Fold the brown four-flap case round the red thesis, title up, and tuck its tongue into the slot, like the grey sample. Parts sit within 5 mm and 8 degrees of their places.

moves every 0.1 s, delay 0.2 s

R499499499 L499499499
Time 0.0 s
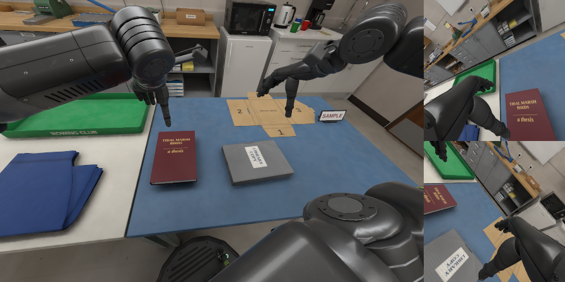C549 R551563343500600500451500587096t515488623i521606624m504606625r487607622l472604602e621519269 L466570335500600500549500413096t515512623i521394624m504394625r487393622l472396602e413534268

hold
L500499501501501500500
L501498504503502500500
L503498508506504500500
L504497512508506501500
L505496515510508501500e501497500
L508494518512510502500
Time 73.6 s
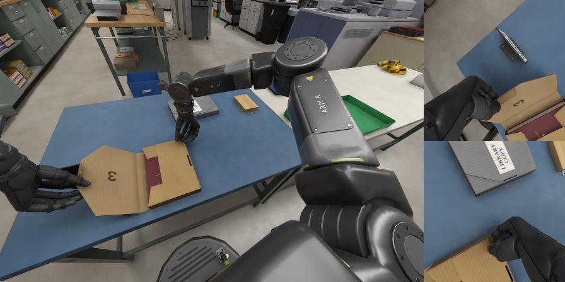C549 R473613347464581454550558564004t515537625i521557625m504556625r487557622l473559609e550533333 L421596287559577524572437529000t515460624i521448625m504443625r488440621l472448609e373539214

Li500509497
hold
Ri500507503
L503496501500500501500
L518483507497500507500
L534470513494500514500
Rm499510504 L545467518493501518500
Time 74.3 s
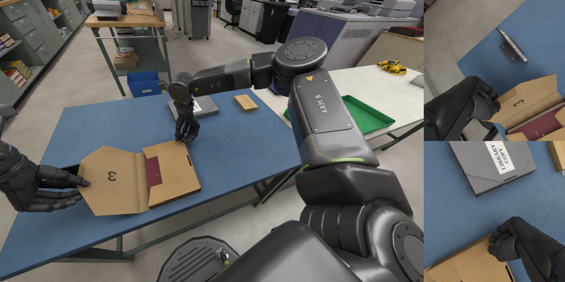C549 R473613347464581454550558564004t515537625i521556626m504557626r487557622l473559609e550533333 L421596287558578524572437529000t515460624i522447626m504445624r488441621l472449609e373539215

L547473518493500519500
Ri501507501 L547480518493500519500e552464559
Ri501508501 L547485518493500518500e563461553
Rm499511504 L548492518493500518500e570468549
L548497518493501517500e569489548
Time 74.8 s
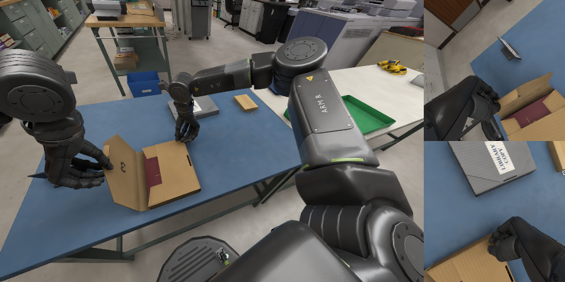C549 R473613347463581454550559564004t515537625i521556626m504556626r487557622l473559609e550533333 L440583294533593513587464535000t516460624i522447626m504445624r488442621l472449609e391522243

L546503518494501516500e563507544
L543508516495500514500t500492497i499506497e556520539
L534508512498500507500t500497499i500502499e538519526
L525507509501500497500t500499500i500500499m500499500r500499500l500499500
Rm499512504 L519506507505498489500t500501500i500499500m500499500r500498500l500498500
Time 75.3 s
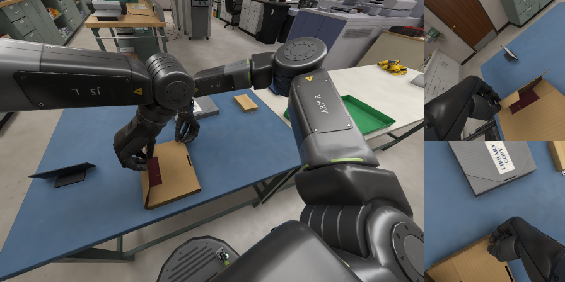C549 R473613347463581454550559564004t515537625i521556625m504556625r487557622l473559609e550533333 L462583303503600501593497538001t516461624i522447626m504445624r488442621l472449609e425518267

L518508507507495485500t500499500i500501500r500499500l500499500
Ri501507502 L518509507508493483500t500498499i500502499m500501499r500498500l500498500
L520510509508493483500t501498499i500501499m500501499r500497500l500497500
L517510513509493483500t501502498i500490499m500496498r500492500l499489500
L513512515509493483500t501498498i499495499m500499499r500498500l500493500e482520500
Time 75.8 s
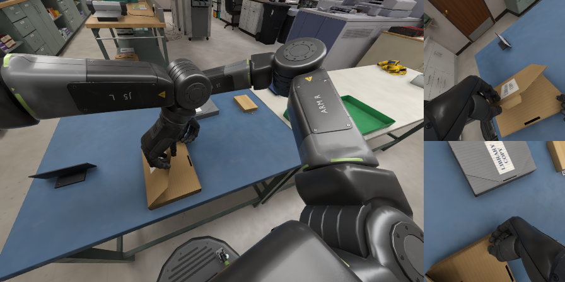C549 R473614347464581454550558564004t515537625i521557625m504556625r487557622l473559609e550533333 L474588308518598509588480542013t515468626i523442627m504439626r488440621l472447609e427525271

L507513514509493484500t500505499i499493499m500492500r500494500l500492500e480521499
L505512513509493485500t499510500i499492499m500487500r500490500l501489500e479520497
L502507508506495491500t499512500i499490500m501484500r500489500e487510497
Rm499512504 Lm501484500r500493500l501490500
Lt500505501m500489501r500499500l500494500
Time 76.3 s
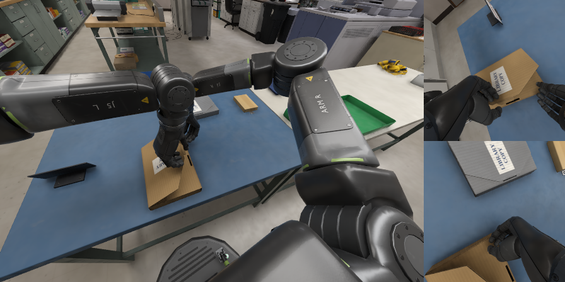C549 R473613347464581454550559564004t515537625i521556625m504556625r487557622l473559609e550533333 L481593316542586528572449547022t516471624i522435625m504432624r488431621l472435610e418533270

Lr500502500
hold
Lm500500501r500501500
Lm500502501
Rm499512505 L499499499m500503501
Lm500504500
L499500499m500505500
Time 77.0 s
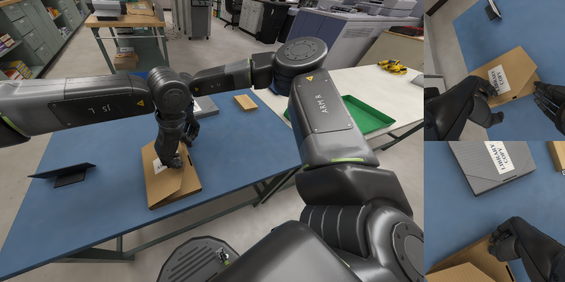C549 R473613347463581454550559564004t515537625i521556625m504556625r487557622l473559609e550533333 L482594317544585530570447547043t515480625i521427625m504417625r488426621l472425610e417534270

Ri501506503 L499500499m500504500
Lm500504500
hold
L503506500501500498500
R501506497i501508501 L507519502503500495500
L509526503504500495500
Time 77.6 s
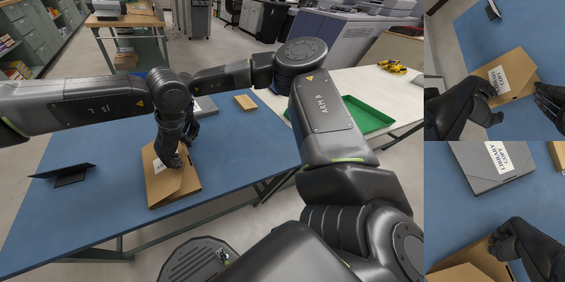C549 R473613347463581454550559564004t515537625i521555626m504557626r487557622l473559609e550533333 L481594317544585530570447547040t515480625i521427625m504424625r488426621l472425610e417534270

Ri500508501 L508523502
Rm499512504 L506516501501500499500m499500500
L504510500
L501507500
L500505500m500499500
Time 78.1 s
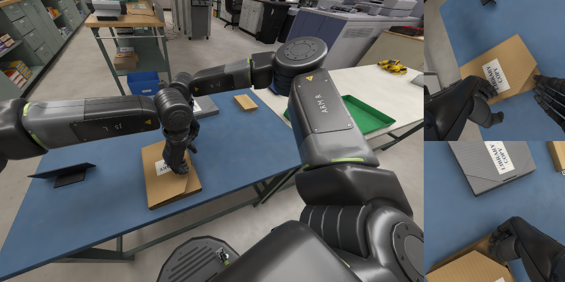C549 R473613347464581454550559564004t515537625i521557626m504556625r487557622l473559609e550533332 L486605318549581533567441545039t515480625i521427625m504425625r488426621l472425610e417541271

L499504499
hold
hold
Ri501506501 Lm501498500
hold
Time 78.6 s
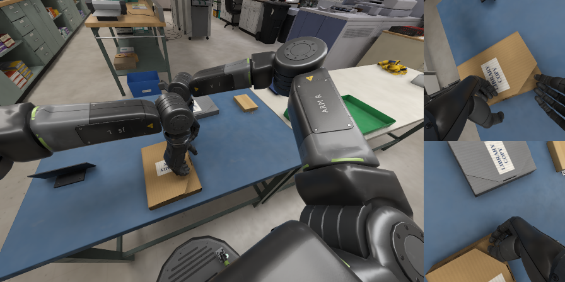C549 R473613347464581454550558564005t515537625i521557625m504556625r487557622l473559609e550533333 L486607318549581533567441545040t515480625i521427625m504424625r488426621l472425610e417542272

hold
L500502500m500498501
Rm499511504 L501505500
R500506497 L501507499
R499506496 L500506499
L499505499
Ri500505502m500511504 L500505500m499499500
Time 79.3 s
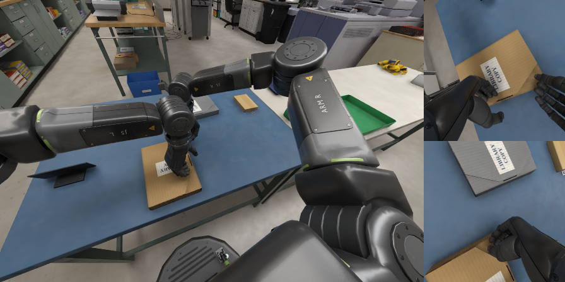C549 R473613347464581454550558564004t515537625i521557625m504556625r487557622l473559609e549533333 L486609319548581533567441545040t515480625i521427625m504423625r488426621l472425610e418543272

hold
Ri500504502 Lm500498501
Lm500497501
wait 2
R500498496t500498500i500508501m500513504r500502500l500502500 L500490500t500504499i500495500m500491501r500496500l500495500
R501488496 L498476499t500503499i500497500r500497500l500497500
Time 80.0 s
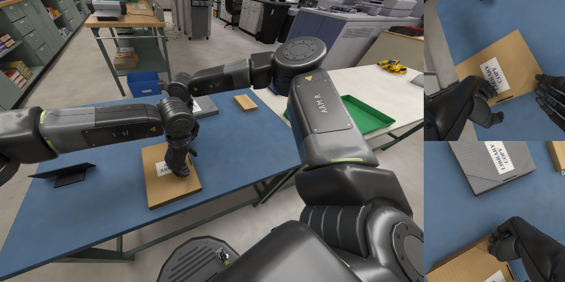C549 R472613347464581454550558564005t515537625i521556626m504557625r487557622l473559609e549533333 L486610319548582533568442545039t515480625i521427625m504425625r488426621l472425610e418544273

R506476499t500495500i500510500m500514503r500505500l500505500 L487463493t500507499i500492500m500491500r500493500l500493500
R513468502t500498500i500500499m500505501r500502500l500502500 L476460484t500503500i500497500m500499500r500497500l500497500
R521468505t500495500i500500499m500497497r500505500l500505500 L464465477t500508500i500492500m500497499r500492500l500493500
R527474507t500497500i500497500m500492497r500502500l500502500 L457475473t500504500i500497500m500501499r500496500l500497499
R530480509t500494500i500503500m500497497r500506500l500506500e527493494 L454482473t500508500i500492500m500495500r500492500l500492499
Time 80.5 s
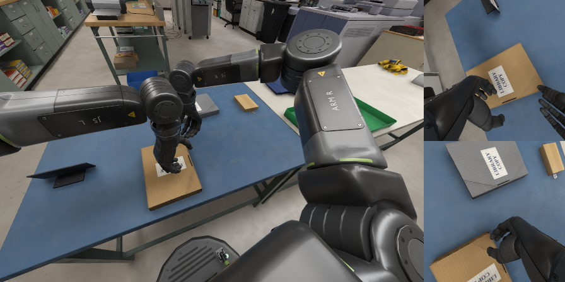C549 R476603346464581454550559564019t515534625i521565626m504571629r487561622l473563609e553529331 L479596314548581533567441545053t515486624i521420625m504416626r488420621l472418610e413537268

R530482510t500497500i500501500m500498499r500502500l500502500 L456485474t500502500i500498500m500499500r500498500l500498500
R526485508t500494499i500505499m500504499r500506500l500506500 L462487477t500506500i500493500m500494500r500494500l500494499
R520488506t500496500 L471490482t500507500i500493500m500494500r500493500l500495498
R511492503 L483494490l500494498
L494498496
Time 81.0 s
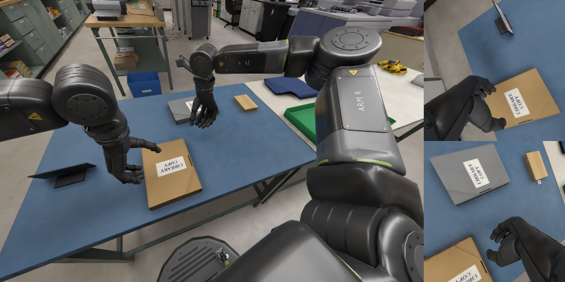C549 R491593352464581454550559564027t515526624i521568625m504568625r487569622l473571609e569526328 L457587302549581533567441545071t515495624i521410625m504410625r487410622l472408608e391533249

R500500499
hold
hold
hold
hold
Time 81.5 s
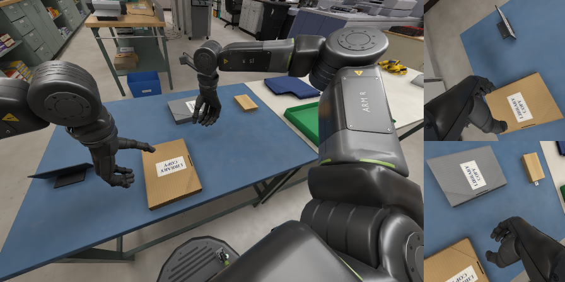C549 R492593352464581454550559564029t515525625i521569625m504569625r487570622l473572609e569526328 L455587301549581533567441545077t515499624i521407625m504407625r487407621l472405607e390533248

R500499498
hold
hold
hold
hold
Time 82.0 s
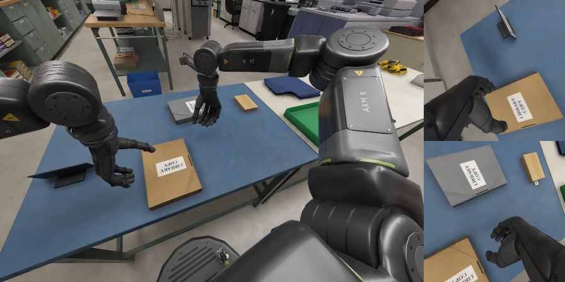C549 R492593352464581454550559564029t515525625i521569625m504569625r487570622l473572609e569526328 L455587301549581533567441545077t515499624i521407625m504407625r487407621l472405607e390533248

hold
hold
hold
hold
hold
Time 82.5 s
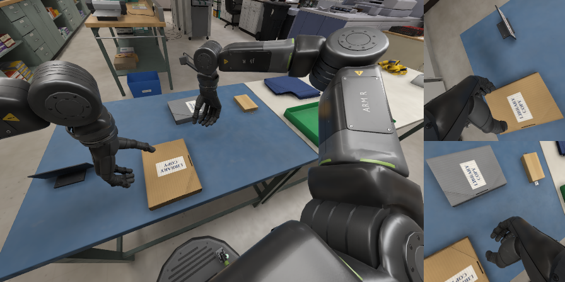C549 R492593352464581454550559564029t515525625i521569625m504569625r487570622l473572609e569526328 L455587301549581533567441545077t515499624i521407625m504407625r487407621l472405607e390533248

done
